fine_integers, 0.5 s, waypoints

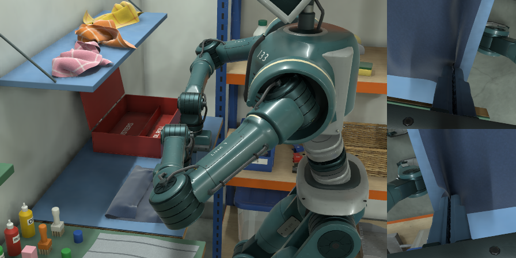R 317 -78 29, -1 0 -100, 100 1 -1, 2. L 313 135 29, -1 0 -100, -100 0 1, 2. Base. Camera 58 1268 799, 17 -89 -42, -98 -19 0
31660,-7789,2897,-21984,-22295,110,169,31295,13501,2874,22188,-22106,-41,171,0,0,0

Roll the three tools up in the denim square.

35447,-7782,6312,-22157,-22321,-109,0,35090,13515,6328,22381,-22191,96,531,-42,-39,-6
